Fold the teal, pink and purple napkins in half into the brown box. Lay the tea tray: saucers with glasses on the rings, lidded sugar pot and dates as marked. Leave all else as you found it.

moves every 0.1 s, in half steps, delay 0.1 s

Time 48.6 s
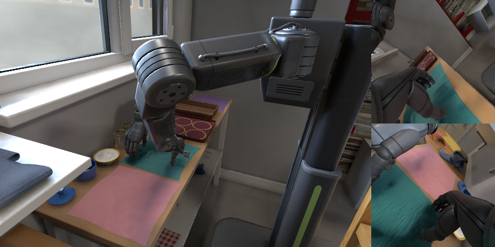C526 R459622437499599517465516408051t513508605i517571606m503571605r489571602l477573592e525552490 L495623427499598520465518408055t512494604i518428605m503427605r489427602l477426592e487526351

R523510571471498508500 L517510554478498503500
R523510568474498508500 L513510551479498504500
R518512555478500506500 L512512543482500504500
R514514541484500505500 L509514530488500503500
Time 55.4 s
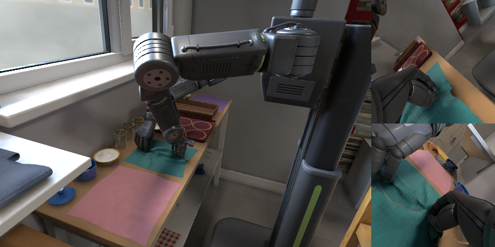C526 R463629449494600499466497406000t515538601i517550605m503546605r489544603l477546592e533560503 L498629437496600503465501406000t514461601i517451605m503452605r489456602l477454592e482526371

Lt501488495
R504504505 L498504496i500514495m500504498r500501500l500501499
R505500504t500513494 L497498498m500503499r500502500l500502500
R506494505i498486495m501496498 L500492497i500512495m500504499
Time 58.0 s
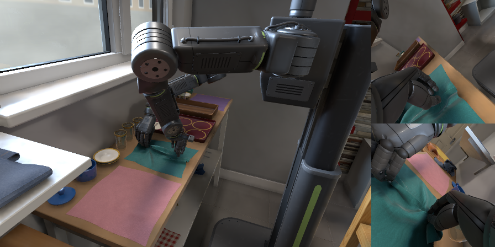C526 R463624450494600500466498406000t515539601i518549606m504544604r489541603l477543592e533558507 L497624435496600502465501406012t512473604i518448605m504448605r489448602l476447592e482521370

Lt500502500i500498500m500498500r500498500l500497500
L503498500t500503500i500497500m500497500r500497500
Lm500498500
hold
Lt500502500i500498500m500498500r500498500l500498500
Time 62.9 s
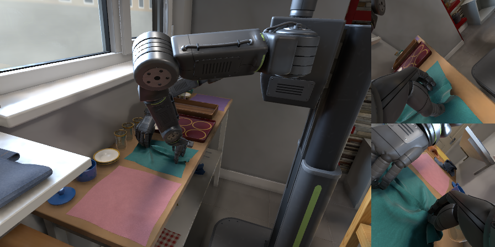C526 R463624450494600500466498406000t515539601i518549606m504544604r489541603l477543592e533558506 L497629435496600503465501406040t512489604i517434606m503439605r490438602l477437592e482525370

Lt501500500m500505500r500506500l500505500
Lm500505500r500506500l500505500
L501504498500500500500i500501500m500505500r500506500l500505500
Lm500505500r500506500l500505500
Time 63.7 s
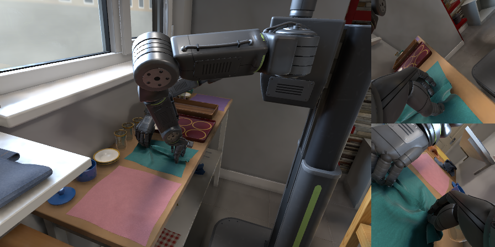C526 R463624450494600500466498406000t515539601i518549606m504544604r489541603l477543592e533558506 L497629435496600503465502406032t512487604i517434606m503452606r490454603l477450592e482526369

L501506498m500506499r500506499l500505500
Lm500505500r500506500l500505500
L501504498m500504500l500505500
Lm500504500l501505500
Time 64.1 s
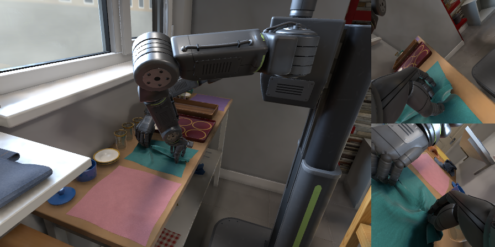C526 R463624450494600500466498406000t515539601i518549606m504544604r489541603l477543592e533558506 L497629435496600503465502406028t512487604i517434606m503458605r490461603l476457592e482526369

Lt501490499i500505499m500501499r500491500l500498500
Lt502476495i500513497m500504497r500491500l500493500
Lt504464488i500520495m501507495r500493500l500493500
L501504498t504466486i500521495m501509496r500499500l500498500
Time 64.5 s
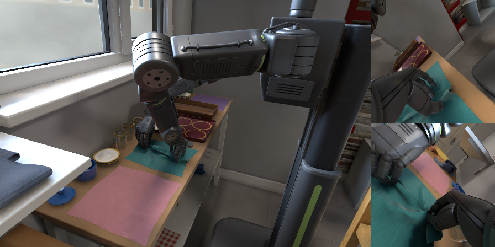C526 R463624450494600500466498406000t515539601i518549606m504544604r489541603l477543592e533558506 L497629435496600503465502406010t513473602i517440604m503462603r490454602l476454592e482526369

Li500515496m501510496r500503500l500502500
L503502500t501484492i500510497r500505500l500504500
Lt501483491i500512496r500505500l500505500
L502504501t501482490i500513496r500505500l501505500
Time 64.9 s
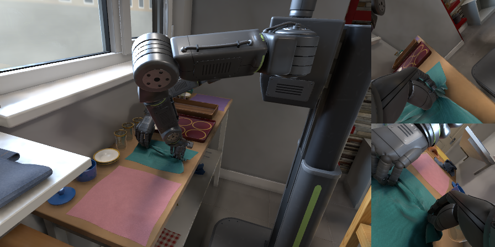C526 R463624450494600500466498406000t515539601i518549606m504544604r489541603l477543592e533558507 L497630435496600503465501406000t516461599i518450603m503464603r489458603l476456592e482526369

Lt501481490i499513495
Li499514495r500503499l501503500
Lt501480489
hold
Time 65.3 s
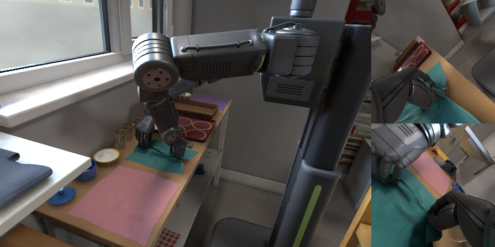C526 R463624450494600500466498406000t515539601i518549606m504544604r489541603l477543592e533558506 L497629435496600503465502406000t516461600i517450604m503464604r489461602l477460592e482526369

Lt501480488
hold
Li499515494
hold
hold
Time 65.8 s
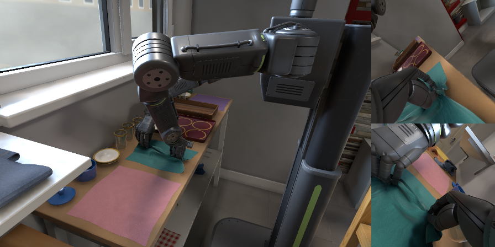C526 R463624450494600500466498406000t515539601i518549606m504544604r489541603l477543592e533558506 L497629435496600503465502406000t516461600i518451604m503465603r489462602l477460592e482526369

L503506500
hold
hold
hold
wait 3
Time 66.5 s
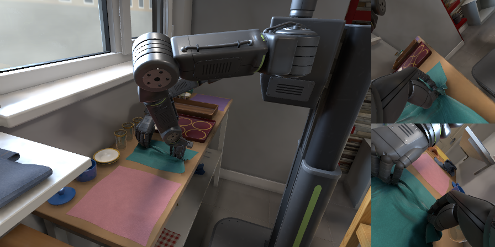C526 R463624450494600500466498406000t515539601i518549606m504544604r489541603l477543592e533558506 L497629435496600503465502406000t516461600i518451604m503465603r489462602l477460592e482526369

hold
hold
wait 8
Le501508498
Le503514490
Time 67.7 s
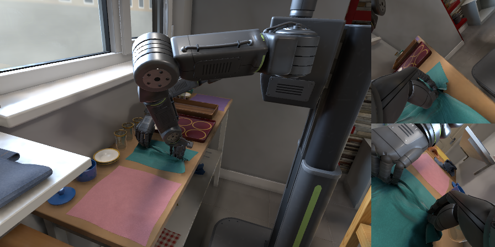C526 R463624450494600500466498406000t515539601i518549606m504544604r489541603l477543592e533558506 L497629435496600503465502406000t516461600i518451604m503465603r489462602l477460592e482526369

Le506520482
Le511534466
L504506501e522558439
L504504501e502506501
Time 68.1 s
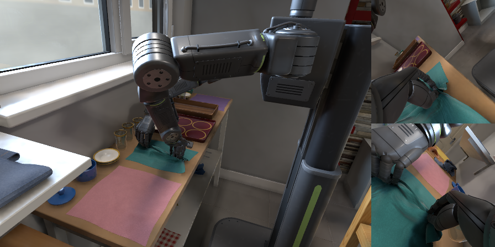C526 R463624450494600500466498406000t515539601i518549606m504544604r489541603l477543592e533558506 L497629435496600503465502406000t516461600i518451604m503465603r489462602l477460592e482526369

R502496501 L503502500e528566425
L503498500e516542447
R502492501e500500497 L503490500e505506481
R503490500e497496500 L503480500e506506469
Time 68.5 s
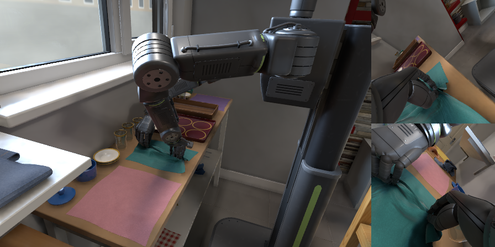C526 R463624450494600500466498406000t515539601i518549606m504544604r489541603l477543592e533558507 L497629435496600503465502406000t516461600i518451604m503465603r489462602l477460592e482526369

R503486500 L504472501t501480488e540574394
R503484500 L503466500e548584380
R503484500 L493466492e548578383
R500482500 L472470484489490514500e541556405
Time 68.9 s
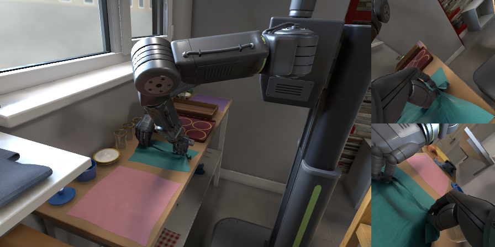C526 R463622450495600500466498406000t515539601i518549606m504544604r489541603l477543592e533557508 L501625437503600508461508408000t516460600i518450604m503464604r489462602l477460592e486532359

R499476502 L469466484
R502470501500500503500 L485460493t501480488
R503460502502500504500 L497454500
R503452502504500505500 L502448501
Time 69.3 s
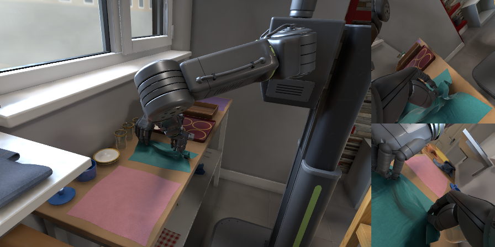C526 R463619449494600500466498406000t515539601i518549606m504544604r489541603l477543592e532555510 L497620435496600503465501406000t516460600i518450604m504466603r489462602l477461592e489535351

R503446500504500505500 L503444502i499516493
R503442500504500505500 L503442502t501480488
R504442501504500505500 L505444504499500502500
R504442501502500507500 L505444504
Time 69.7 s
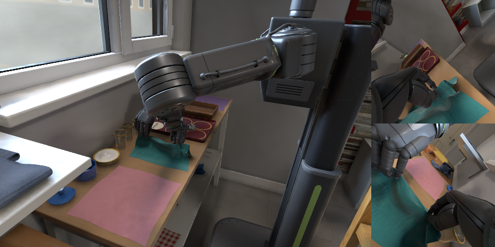C526 R463610449491600503466499406000t515539601i518549606m504544604r489541603l477543592e532551513 L497611435495600503465501406000t515460600i517450604m504465603r489462602l477461592e489531348

R504444501502500507500 L505442504e499466492
R504444501502500507500 L503442502
R503444500504500505500 L504444501
R503448500504500505500 L504448501
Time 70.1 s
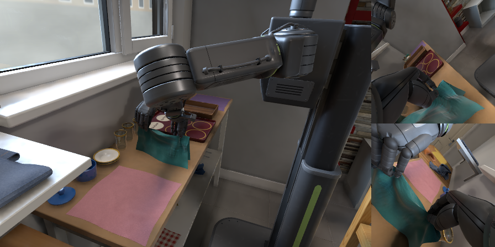C526 R463602450488599504466499406000t515539601i518549606m504544604r489541603l477543592e532547516 L497603435495600502465500406000t515460600i517450604m504466603r489462602l477461592e490526347

R503456500 L503458502
R503468500e497478508 L504470501
R502480501500500503500 L503482502
hold
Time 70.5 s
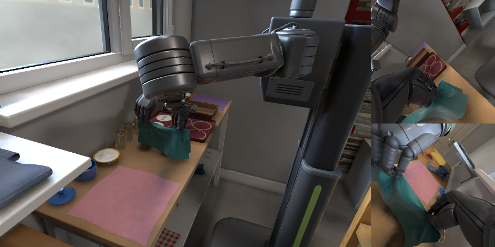C526 R463596450486599505466500406000t515539601i518549606m504544604r489541603l477543592e531544518 L497597435495600502465500406000t515460600i517450604m504465603r489462602l477461592e490523345

hold
L504498501499498502500
hold
hold
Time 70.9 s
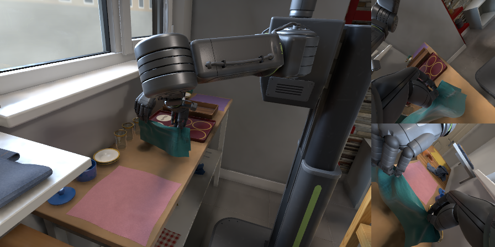C526 R463595450485599505466500406000t515539601i518549606m504544604r489541603l477543592e531543518 L497596435495600502466500406000t515460600i517450604m504465603r489462602l477461592e490523345

L503498500500500500500
L502498501
hold
hold
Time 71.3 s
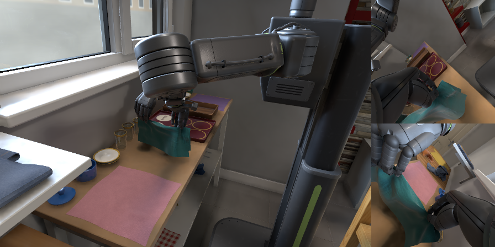C526 R463595450485599505466500406000t515539601i518549606m504544604r489541603l477543592e531543518 L497596435494600502466500406000t515460600i517450604m504465603r489462602l477461592e490523345

hold
hold
hold
hold
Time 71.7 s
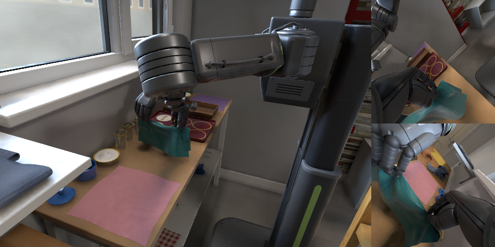C526 R463595450485599505466500406000t515539601i518549606m504544604r489541603l477543592e531543518 L497596435495600502466500406000t515460600i517450604m504465603r489462602l477461592e490523345

hold
hold
hold
hold
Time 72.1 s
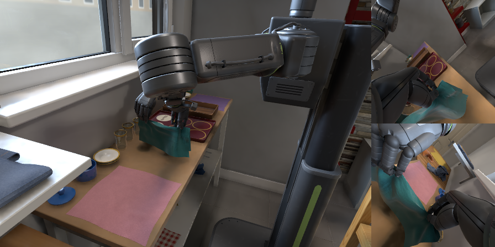C526 R463595450485599505466500406000t515539601i518549606m504544604r489541603l477543592e531543518 L497596435495600502466500406000t515460600i517450604m504465603r489462602l477461592e490523345

hold
hold
hold
hold
hold
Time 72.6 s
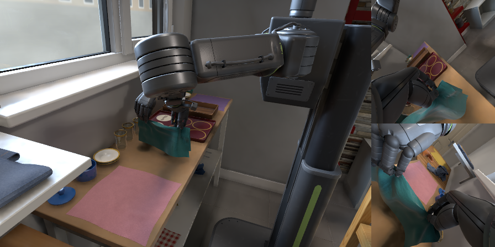C526 R463595450485599505466500406000t515539601i518549606m504544604r489541603l477543592e531543518 L497596435495600502466500406000t515460600i517450604m504465603r489462602l477460592e490523345

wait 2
B500497500
B500489500
B501477500
B501465499
R505498509 B501454499
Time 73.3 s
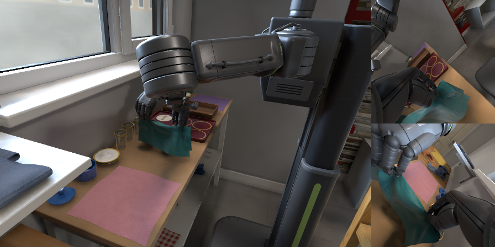C526 R465595454485599506466500406000t515539601i518549606m504544604r489541603l477543592e534543526 L499596440495600502466501406000t515460600i517450604m504465603r489462602l477461592e492523354

B501445499
B501438499
B501434499
B501432499
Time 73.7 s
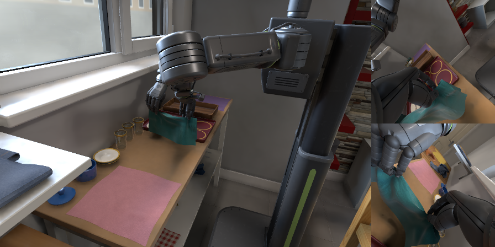C526 R473595478485599505465500406000t515539601i518549606m504544604r489541603l477543592e542543550 L507596464495600502466500406000t515460600i517450604m504465603r489462602l477461592e500523378

B502433499
B501436498
L503500500 B501442499
B501449499
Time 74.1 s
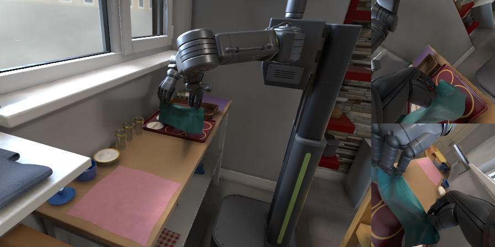C526 R483595508485599505465499406000t515539601i518549606m504544604r489541603l477543592e551543575 L517596494495600502465500406000t515460600i517450604m504465603r489462602l477460592e509523403

B501458499
B501469499
B500482500
hold
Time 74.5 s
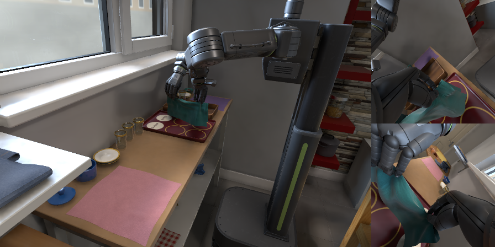C526 R487595521485599505465499406000t515539601i518549606m504544604r489541603l477543592e556543589 L521596507494600502465499406000t515460600i517450604m504465603r489462602l477460592e513523416

hold
hold
hold
hold
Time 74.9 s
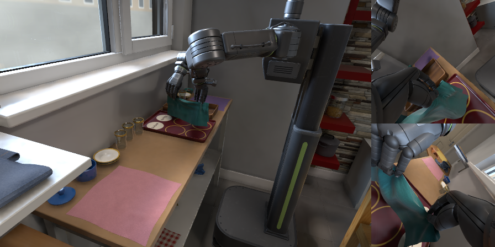C526 R487595520485599505465500406000t515539601i518549606m504544604r489541603l477543592e556543588 L521596506495600502465500406000t515460600i517450604m504465603r489462602l477461592e513523416

hold
hold
hold
hold
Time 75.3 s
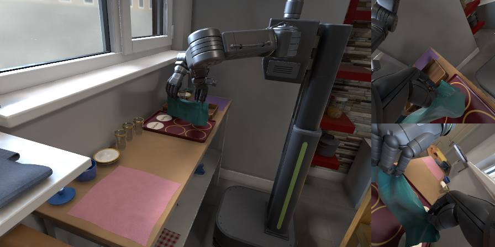C526 R487595521485599505465500406000t515539601i518549606m504544604r489541603l477543592e556543589 L521596506495600502465500406000t515460600i517450604m504465603r489462602l477461592e513523416

hold
hold
hold
hold
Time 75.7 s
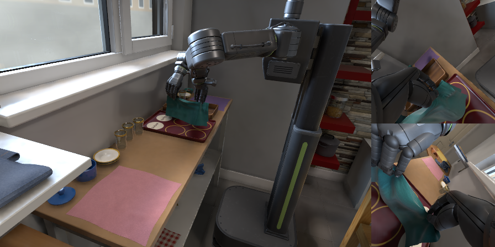C526 R487595521485599505465500406000t515539601i518549606m504544604r489541603l477543592e556543589 L521596506495600502465500406000t515460600i517450604m504465603r489462602l477461592e513523416

hold
hold
hold
hold
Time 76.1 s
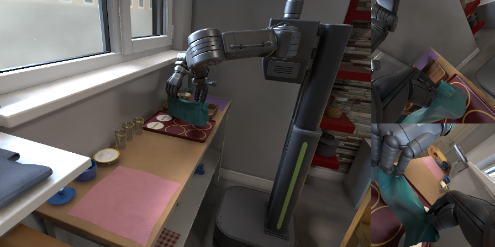C526 R487595521485599505465500406000t515539601i518549606m504544604r489541603l477543592e556543589 L521596506495600502465500406000t515460600i517450604m504465603r489462602l477461592e513523416

hold
hold
hold
hold
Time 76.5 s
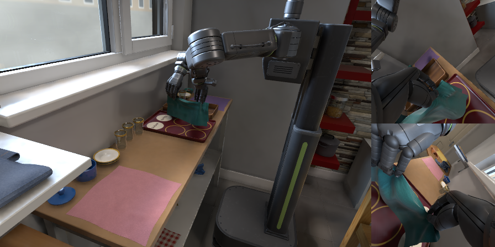C526 R487595521485599505465500406000t515539601i518549606m504544604r489541603l477543592e556543589 L521596506495600502465500406000t515460600i517450604m504465603r489462602l477461592e513523416

hold
hold
hold
hold
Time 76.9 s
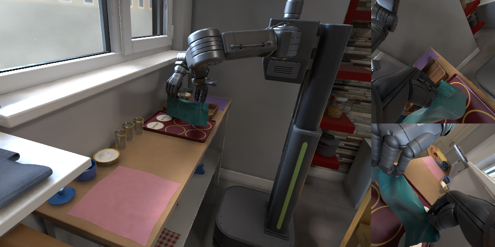C526 R487595521485599505465500406000t515539601i518549606m504544604r489541603l477543592e556543589 L521596506495600502465500406000t515460600i517450604m504465603r489462602l477461592e513523416

hold
hold
hold
R502500507 L502500507
